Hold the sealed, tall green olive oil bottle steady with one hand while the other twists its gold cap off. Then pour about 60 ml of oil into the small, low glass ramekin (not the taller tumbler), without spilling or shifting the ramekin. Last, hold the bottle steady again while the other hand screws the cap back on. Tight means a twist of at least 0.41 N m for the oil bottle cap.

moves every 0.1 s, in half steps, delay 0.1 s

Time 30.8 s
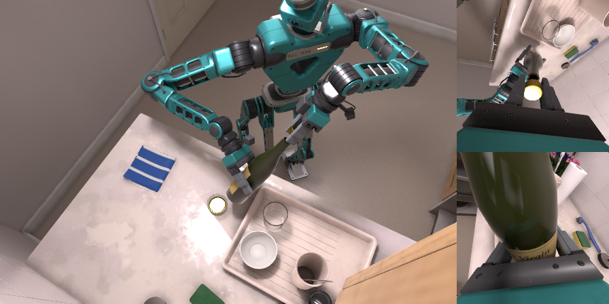C562 R508757353550546427448448432075e423738440 L530711371449583477489468406031e615697418

L498506497501502509500
L494514494501504513500
L489522493503506519500
L487522494501508521500
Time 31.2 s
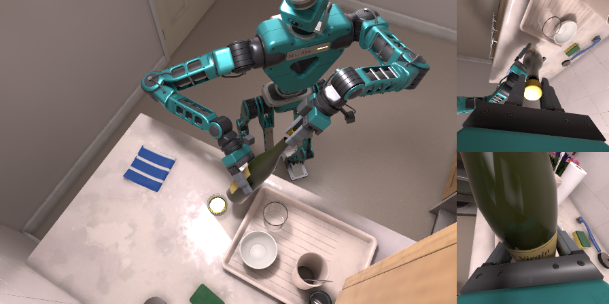C562 R508757353550546427448449432075e423738440 L530712370444580479490468406031e617701417

L491518496502506518500
R501498502 L493510500502504511500
L493504500
L493500500
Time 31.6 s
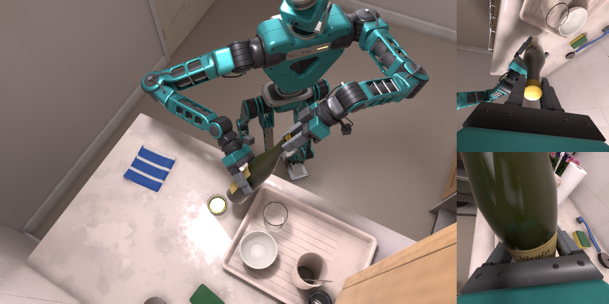C562 R508757353550546427448449432075e423738440 L527716369433572483490468406031e619708416

L494500501
L495498503499498498500
L497498502499498494500
L497502499499496487500
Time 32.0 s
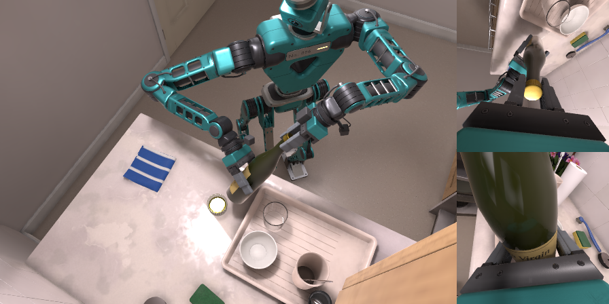C562 R508757353550546427448449432075e423738440 L526716369433573482490468406031e618708416

L499508498497492481500
L501510497496492479500
L501510497498494482500
L502506499500496488500
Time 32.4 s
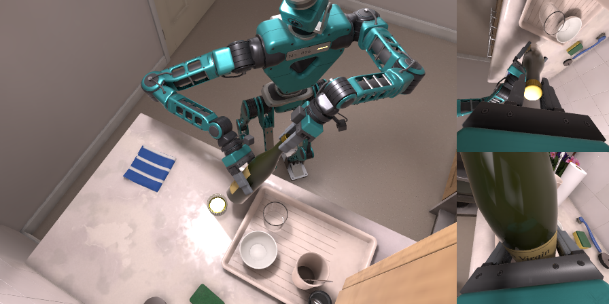C562 R508757353551546427448449432075e423738440 L526718369444580478490467406031e614703416

hold
hold
hold
hold
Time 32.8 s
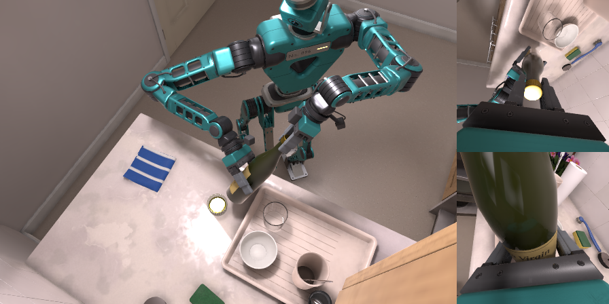C562 R508757353550546427448449432075e423738440 L526718369449583477490468406031e612701417

L497504499
L494510499498504501500
L494508499492514498500
L497504499483526492500
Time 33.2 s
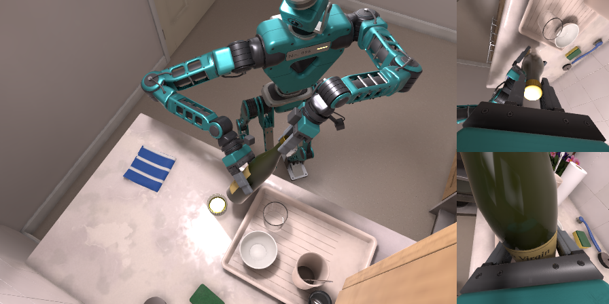C562 R508757353550546427448449432075e423738440 L525719368448583477489467406031e612701416

L498502501471546488500
L498502501462562484500
L498502501454574479500
L498502501450580477500
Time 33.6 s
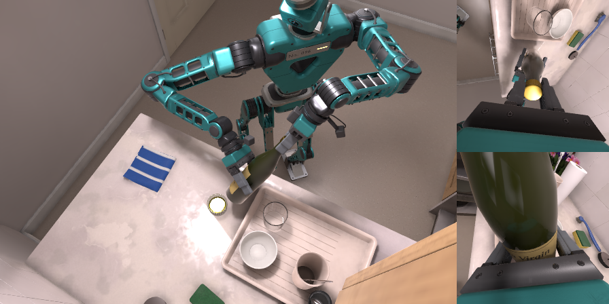C562 R508758353550546427448449432075e423738440 L525720368448583477458452423031e612702416

L498502501448582478500
L498502501448582478500
L498502501448582478500
L498502501448582478500
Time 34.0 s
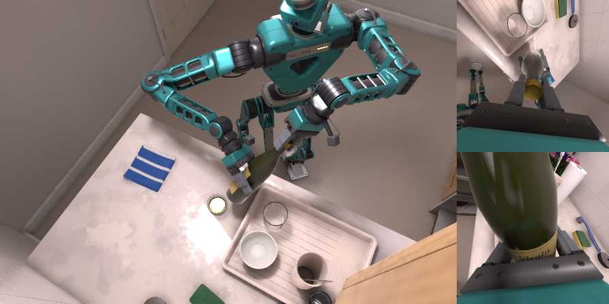C562 R508757353550546427448448432075e423738440 L525719368448583477419444483031e611703416

L498504501448582478500
L500502500447584476500
L500502500447584476500
L500502500450582477500
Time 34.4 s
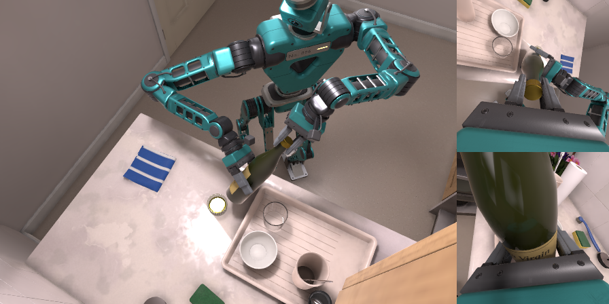C562 R508757353550546427448448432075e423738440 L525719368448582477423466554031e611704416

L500502500448582478500
L500502500447582476500
L500502500447582476500
L500502500448582478500
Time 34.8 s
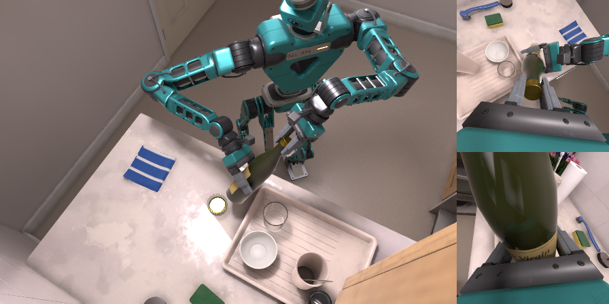C562 R508757353550547427448448432075e423737440 L525720368448583477469507595031e611705415

L500502500448582478500
L500502500447582476500
L500500500448582478500
L500500500448582478500
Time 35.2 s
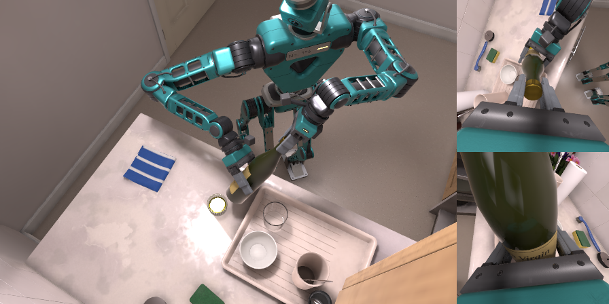C562 R508757353550547427448448432075e423737440 L525720368448583477532543584031e611705415

L502500499448580478500
R501496502 L500500500450580477500
L500500500454574479500
L500500500458566482500
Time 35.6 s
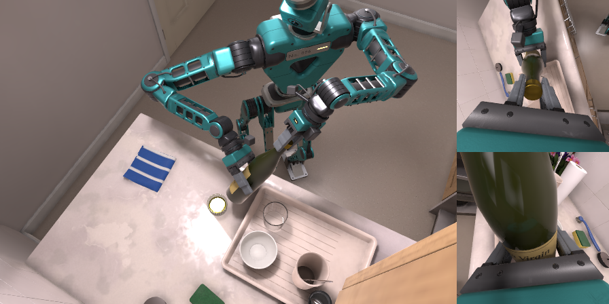C562 R508757353550547427448449432075e423737440 L525720368448583477578556529031e610706415

L500500500465554486500
L501500502474542488500
L501500502479532489500
L500500500483526492500
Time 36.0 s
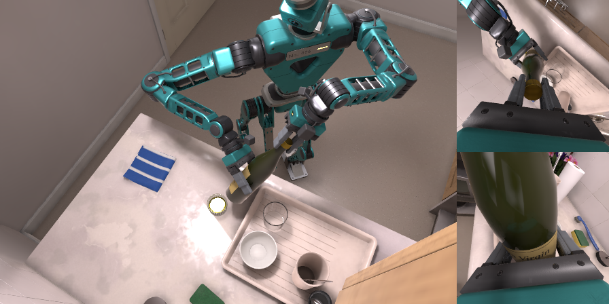C562 R507757353549546426447448433075e424738440 L525720368448583477585549482031e610706415

L500500500490516495500
hold
hold
L501500502497504499525
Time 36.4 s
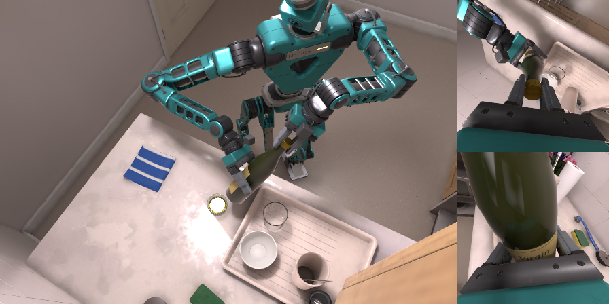C562 R507757353549545425446448433075e424738440 L525720368448583477584545470031e610706415

hold
hold
hold
hold
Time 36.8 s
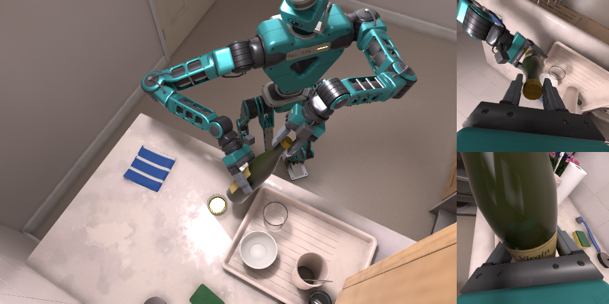C562 R508757353550546427448449432075e424738440 L525720368448582477584544469046e610706415

hold
hold
hold
L517476508
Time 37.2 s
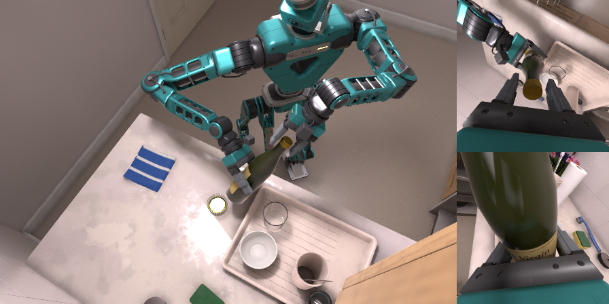C562 R508757353550546427448449432075e423738440 L525720368448582477584544468056e610706415

R497496499 L538452516
R477494493501500497500 L558446525
R452490488502502492500 L570456532
R433476483504504488500 L580474533
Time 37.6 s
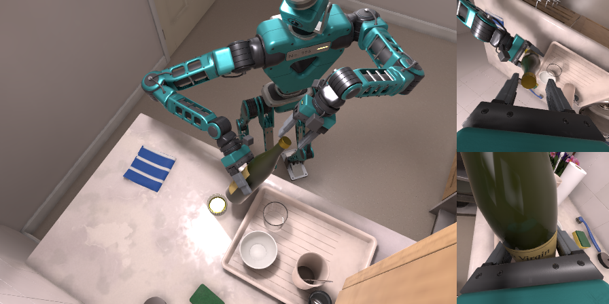C562 R506757352551546427448449432075e423739442 L532712371448582477584544468056e616703417

R426458480505506485500 L583490535
R423448480505506482500 L581498534e567522517
R416444479506508480500 L573502530
R411446478507508477500e504510510 L557502523
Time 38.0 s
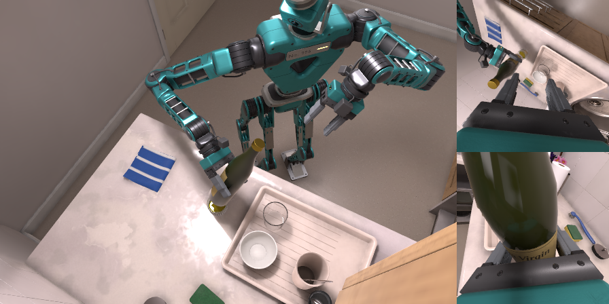C562 R490750348553543427440459432075e424746449 L550708379448582477584544468056e632705420

R410452476508508476500 L545500519
R406468474508508476500 L525500510
R402484476508508476500
R404508475507508477500 L498502501
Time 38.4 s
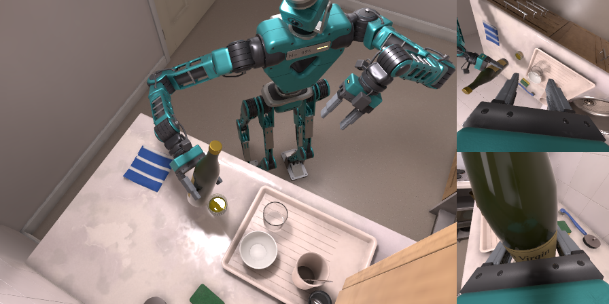C562 R470740343557537426430475433075e425748450 L560708383448582477584544468056e640708423

R411530478507508477500
R423552482506508480500 L501500502
R434568485505508482500
R450578489506504487500
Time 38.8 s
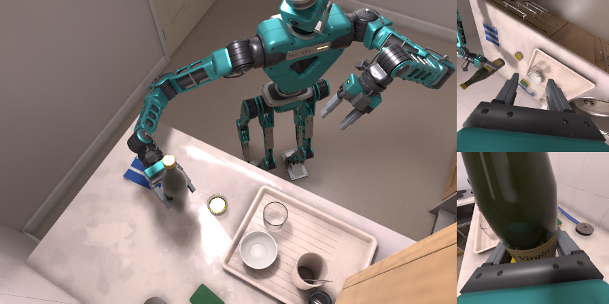C562 R450747338559531425423492437075e427753449 L560709383448582477584544468056e640708423

R466578491505502492500
R480568494502502496500
R488556500
R494540501
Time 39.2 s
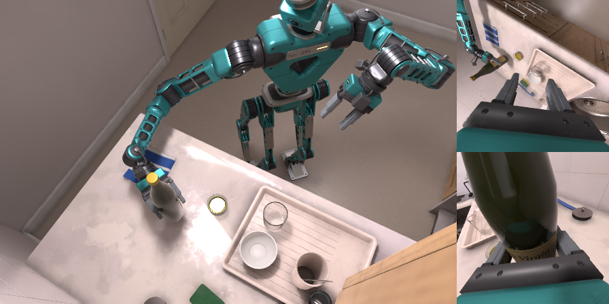C562 R442764336559528424421500438075e430759447 L560709382448582477584544468056e640708423

R498528501
R500512500
hold
hold
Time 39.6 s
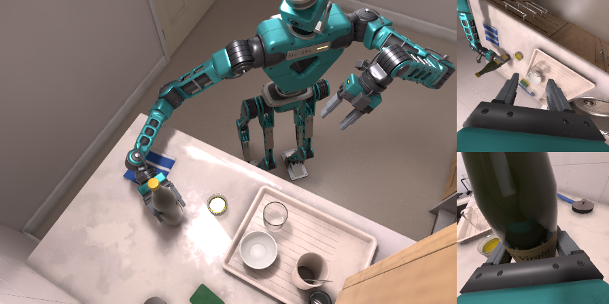C562 R441771336559528424421500438075e431761447 L560709383448582477584544468056e640708423

R500500500500500500518
hold
hold
hold
